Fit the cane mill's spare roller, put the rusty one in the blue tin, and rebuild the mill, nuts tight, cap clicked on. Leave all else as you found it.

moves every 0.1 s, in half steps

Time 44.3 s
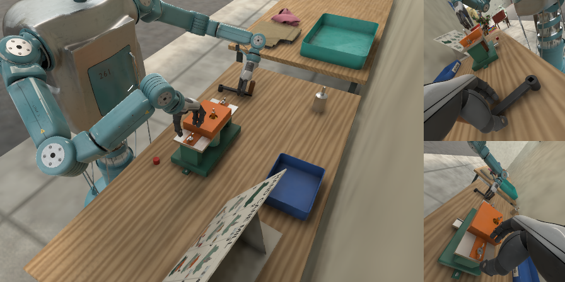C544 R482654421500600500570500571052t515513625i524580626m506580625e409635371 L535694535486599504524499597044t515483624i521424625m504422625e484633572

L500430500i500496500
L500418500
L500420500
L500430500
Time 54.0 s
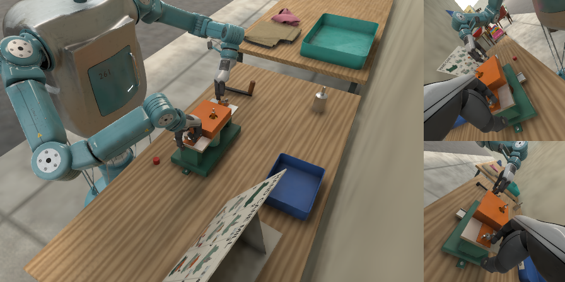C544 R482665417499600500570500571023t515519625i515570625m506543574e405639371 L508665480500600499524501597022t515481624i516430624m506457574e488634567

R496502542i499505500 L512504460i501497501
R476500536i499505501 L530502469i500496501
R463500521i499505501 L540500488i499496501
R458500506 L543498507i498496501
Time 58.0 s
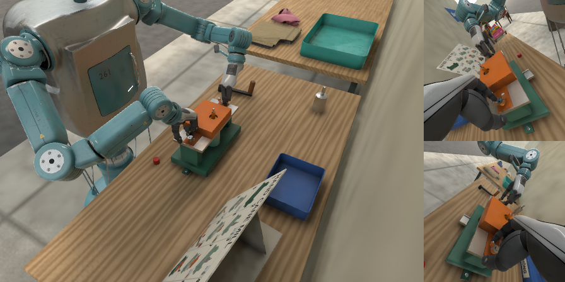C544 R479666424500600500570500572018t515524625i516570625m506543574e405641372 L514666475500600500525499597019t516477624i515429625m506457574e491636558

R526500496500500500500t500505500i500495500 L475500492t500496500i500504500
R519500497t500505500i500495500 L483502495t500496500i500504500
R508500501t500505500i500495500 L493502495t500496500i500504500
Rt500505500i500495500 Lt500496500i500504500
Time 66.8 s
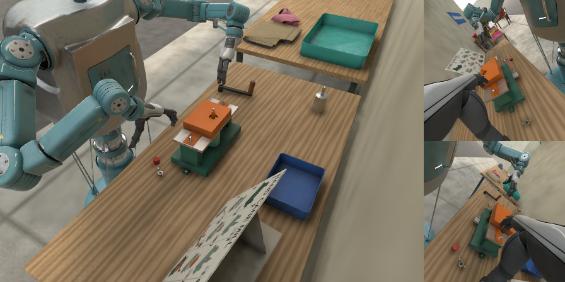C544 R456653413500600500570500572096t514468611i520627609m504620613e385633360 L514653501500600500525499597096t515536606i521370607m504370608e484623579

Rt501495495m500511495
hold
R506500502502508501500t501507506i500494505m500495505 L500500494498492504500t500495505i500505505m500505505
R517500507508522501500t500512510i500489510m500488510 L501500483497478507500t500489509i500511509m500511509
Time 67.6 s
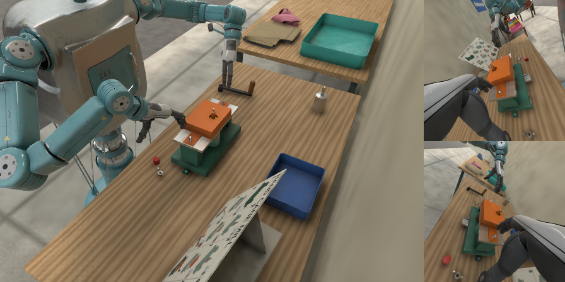C544 R462653415499600510587496549096t515478617i521613620m504612622e387636362 L513653495492600496497504600096t515523618i521387620m504387622e483624580

R524502510512536503500t500503502i500487505m500488503 L498502473495464511500t500496502i500513505m500513503
R524502510512536503500t500504503i500486503m500487501 L497502475495464511500t500495503i500512503m500512502
R526502511511536500500t500507504i500489500m500488500 L497502475494464510500t500492504i500509501m500511500
R526502511511536500500t500508504m500488500 L497502475494464510500t500492504i500510500m500512500
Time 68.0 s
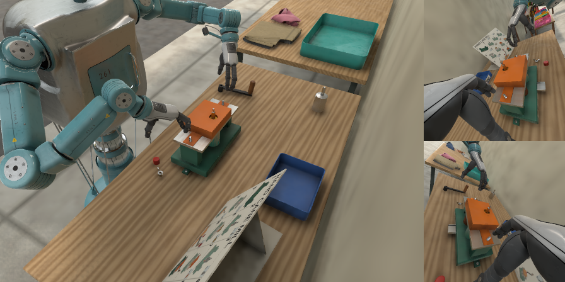C544 R467654418502598519597494523096t515483621i521594628m504596626e390639365 L512654489485598489470506595096t515516621i521403626m504403625e483625580

R524502510512536503500t500511504i500497498m500488500 L497502475495464513500t500489503i500511500m500512500
R524504510512536503500t500512502i500494499m500489500 L497502475495464513500t500489502i500511500m500512500
R524504510513536501500t500511501i500490500m500495500 L497502475495464511500t500491501i500504500m500505500
R524502510513536501500t500511500i500495500m500497500 L497502475495464511500t500489500i500504500m500504500
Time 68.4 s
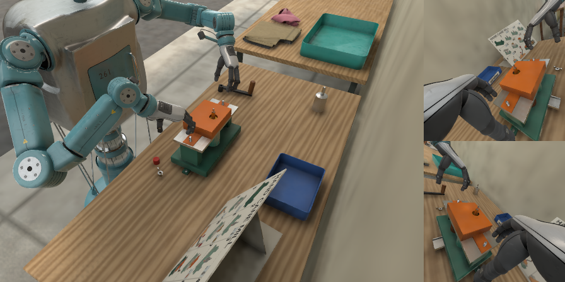C544 R473654420506596527600495496071t515498625i521586625m504583626e394644369 L511654483480596481445505583072t515503624i521415626m504417625e483627578

R524502510512536503500t500510500i500496500 L497502475495464511500t500488500i500503500
R523502512512536503500t500510500 L497502475495464511500t500489500i500503500
R523502512510536502500t500502500i500497500m500498500 L497502475495464511500t500497501i500503500m500502500
R523502512510536502500t501513500i500488499m500494499 L496502474495464511500t501485499i500512498m500506499
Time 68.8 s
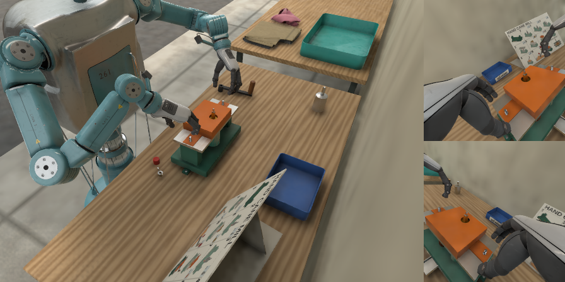C544 R478655423513594533595498468058t515508625i521582625m504581626e400647375 L511654477479594472424502565057t515491625i521418626m504419625e484632574

R523504512512536503500t500502500i501500500m500500499 L497504477495464511500t500497500i500500499m499500500
R521506511513536501500t500502499i500503500m500502500 L496508479495464511500i500497500m500498500
R519518512508528501500 L495518481496470509500t500504500i500494501
R515534515504514500500i500502500 L493534480498484506500
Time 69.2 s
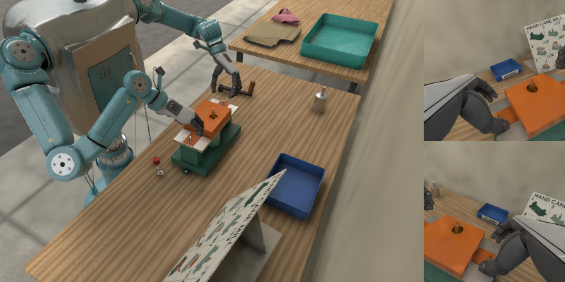C544 R483656426520591536584503446054t515512624i521581625m504581625e405651382 L510656472479591464410497544053t515487625i521419625m504419625e484638568

R514542514 L492542482
R509538510500502500500 L493540486
R506528511 L494528489
R507514514 L493514486
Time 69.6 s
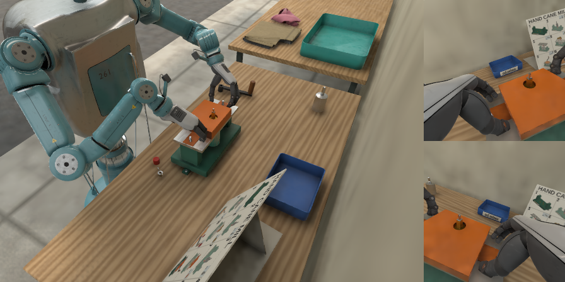C544 R485664428521591537583504444054t515512624i521581625m504581625e403655385 L509664469479591463409496542054t515488625i521419626m504419625e482642566

R508506516 L492506484
R510502517 L490502483
R507500514 L491500485
R505500513t502501501
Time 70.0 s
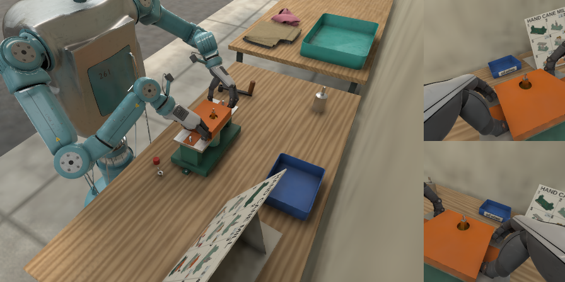C544 R487665430521591536582504443054t512512624i519581625m504581625e405655387 L507665466480591464409497541054t512488624i519419625m504419625e482644563

Rt504501501 Lt504500500
Rt505501501 Lt505500500
Rt506501501
R504496510t507500501 L493496491t506500500i503500500
R504488510i503501500 L492488492t507500500
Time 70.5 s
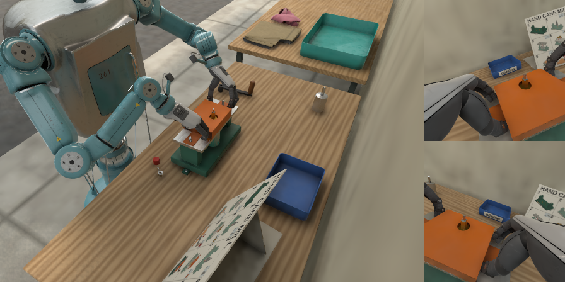C544 R487665431520591536582504443053t511513625i519581625m504581625e406655387 L507665466480591464409497541054t512488624i519418625m504419625e483644563

R504474510t508500500 L492474492t508500501
R502460510t509500500i504500501e521484496 L492462492497502501500t508500501i504500500
R502454510t510500500i504500501 L493456491t509500501i504501500
R504450510i504500501 L493452491i504501500
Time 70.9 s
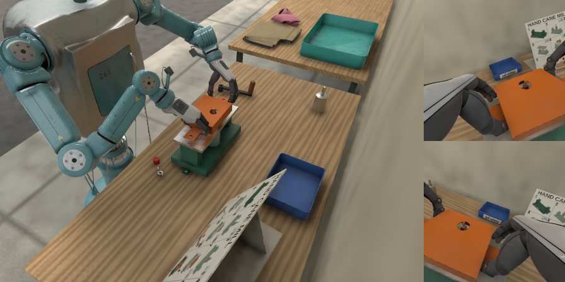C544 R487658430521591535582504443053t512513624i520582626m504581625e409652387 L507658466480591464409497541053t512487624i520418625m504419625e485642561

R502444510t510499500i504499500 L492446488t509501500i504502500e523480481
R500436506t511499500i504499500 L487438484t510501500
R489446485t511498500i504499500 L476446464
R475468455t511498500 L463468433t510501500
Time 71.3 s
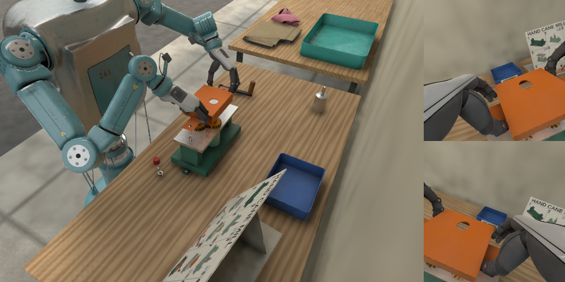C544 R486647428521591535582504443053t513513624i521582626m504581625e413647385 L506647464481591464409497540054t513487624i521418625m504419625e490638556

R465486429t512498500i504499500 L451488406t511501500i504502501
R457496417 L444496394
R455498416t512499500i504499500 L441496391
R455498416 L440496390t512501500i504502500
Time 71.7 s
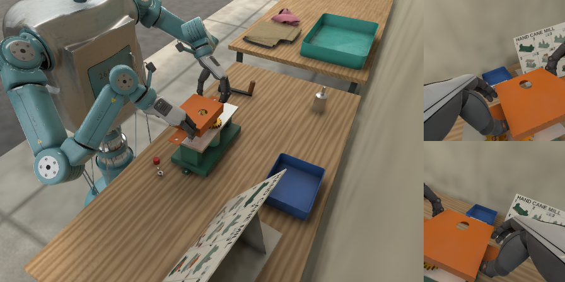C544 R478645411520591535582504443054t514512624i521581625m504581625e399647374 L499645448481591464409496541054t513487624i521418626m504419625e493641534

R456498414t512499500e412486452 L440498390t512501501i504502500
R456498414i503499500 L440498390
R455498416 L440496390t512501500e490478398
R457500417t512499501 L440496390t512501500i503502500e501452409
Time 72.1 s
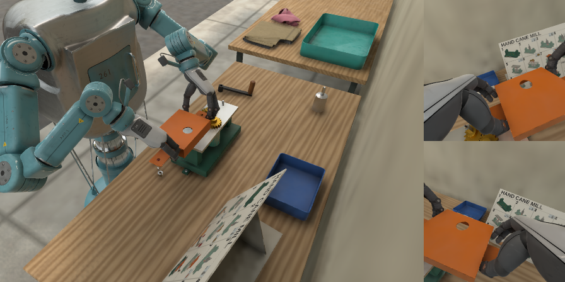C544 R466645387520591535582504443054t514512624i522581625m504581625e379643365 L487645424480591464409496541054t514488625i522419626m504419625e491639512

R457500417t513499501 L440496390t513501500e494448411
R457500417t513500501 L440496390t513500500e474464407
R455500416 L438496390e459472405
R457500415 L438496390t514500500e462456410
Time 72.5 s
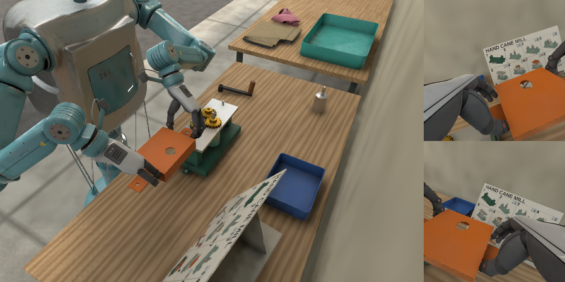C544 R457645369520591536582504443054t514512625i521581625m504581625e362637361 L478646406481592465409496541054t514488624i522419625m504419625e488630493

R459504418t513499500 L439502392e467438419
R460516420 L440512395e463432424
R467536434t513499499 L447530409e460444436
R477558456 L458552430t515499500e465462453
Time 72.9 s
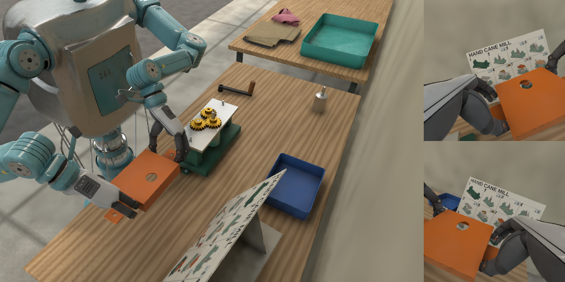C544 R447647349520591536582504443054t514512625i521581625m504581625e352633362 L468648385481592465409497541054t514488624i521419625m504419625e481617478

R489576480i503499501 L469570455e473490471
R498586499 L480580474e478520486
R504592510t514499500 L485586485e478540495
R505592515503498499500i502499500 L485586489i502501500e477544497
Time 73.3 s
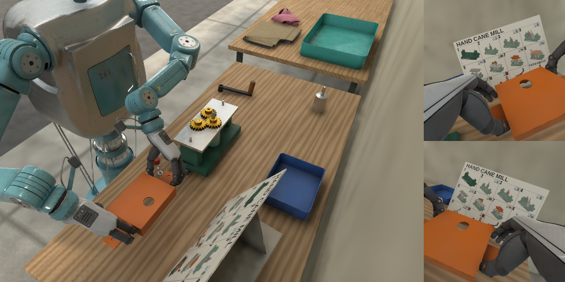C544 R444666342521591535582503443054t515513624i522582626m504581625e349640367 L465667379480592465409496541054t515488624i522419625m504419625e477620475

R504592517 L485586489e473548497
R506592516 L486584488t515498500e465558501
R506582516 L487576490e463554500
R506568516 L485560489
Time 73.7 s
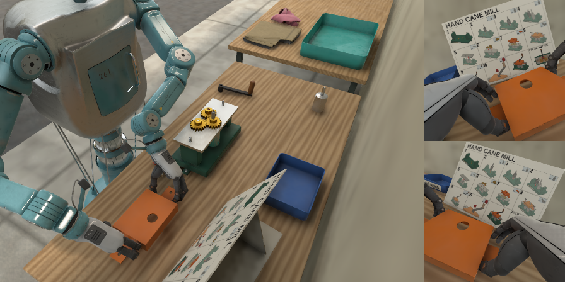C544 R444685342520591535583504444054t515513624i521582626m504581625e350647372 L465686379480591465409496542054t515488625i522419625m504419625e471631476

R506550516i502498500 L485542489
R506534516 L485528489
R506524516 L487518490t515498499i502500500e479520498
R506520516 L488512488e477520497
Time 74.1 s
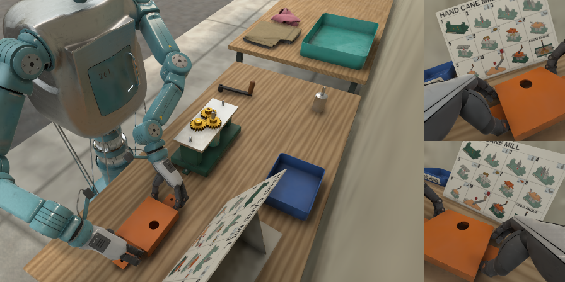C544 R444692342520591535583503444054t515512624i521582626m504581625e351650374 L465693379480591465409497542054t515488625i522419625m504419625e468635477

R506514516 L488508488i501500500
L486502488
R507502514
Rt514498500 Lt515497500
hold
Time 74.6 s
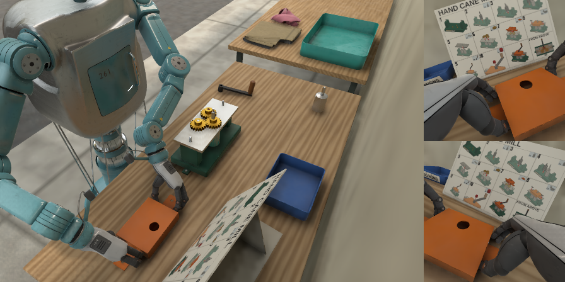C544 R443695342520591535583503444054t515513624i521582626m504581625e351650374 L465695379480591464409497542054t515488624i522419625m504419625e467637477

R504502510t514496500i502500500m500502500 L489500495t516499500i501498501m500498500
R500502500t514495500 L494500504t516500500i501497501
R494498493t513495500i502501500 L500496511
R492492488i500501500 L505492515i499499499
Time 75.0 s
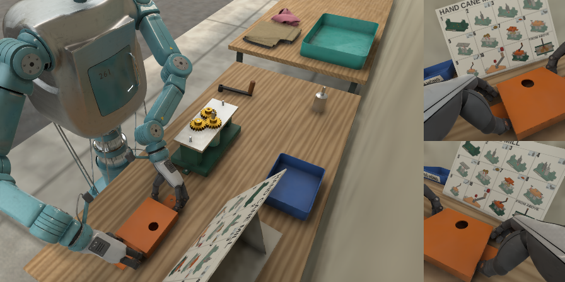C544 R443695341520591536583504444058t520509625i523582626m504583625e351650374 L465695381480591464410497543056t521488624i522416626m504417625e469638479

R494474489498494499500t508498500i498501500 L504470510500504500500t509501499i499500499
R499442493494480498500i498501500 L503436503502518496500t506502499
R501420498491470496500t498500500 L503408499501530492500t502502500e546452508
R502412501491466496500t490502500 L503396499502534490500t490501501e550440506
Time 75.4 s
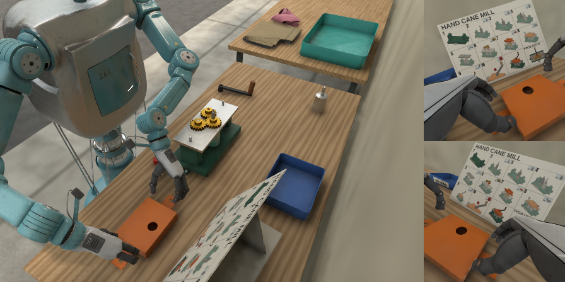C544 R442684340517592535590500456061t527507625i521583626m504583625e351645370 L466683382478592466415500553058t530490624i522416625m504417625e476632482

R503412503490466498500t489503500 L500392500503536488500t487500501e543436505
R503416508490466498500t492502500 L500392500505538489500t488500500e537434505
R506424516491466496500t496501500 L504398506504538491500e537428509
R510434524491464496500 L508410516502538490500e538432518
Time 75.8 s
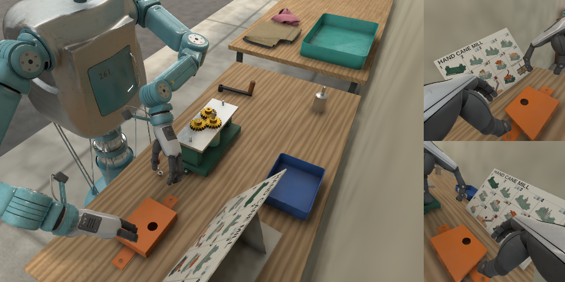C544 R442666341510594531598496480058t516510625i521583626m504583625e353638364 L466660383478594475434505575058t516490624i522416625m504417625e485618483

R515440532490464498500 L513426531502538490500t499500500e541446532
R516448539490466498500 L517444548504538491500e543462548
R519458547490466498500 L522462566504536491500e546474562
R522464557491466496500 L531478582502536490500e547482578
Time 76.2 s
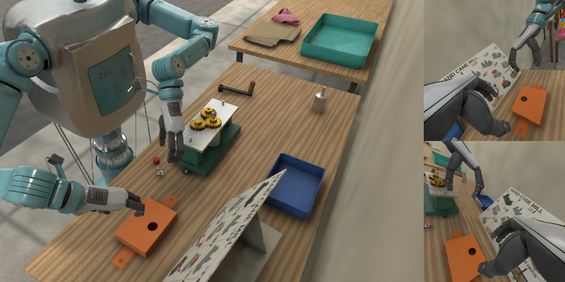C544 R445656348505596527600494503058t515510625i521583626m504583625e358634360 L469648391480596482454507589058t515490624i522416625m504417625e494609493

R525472565491466496500 L534490594502538490500
R528480572491464496500 L536496600504538491500
R532486578491464496500 L536498600504538491500
R531490582490466498500 L536500602504538491500
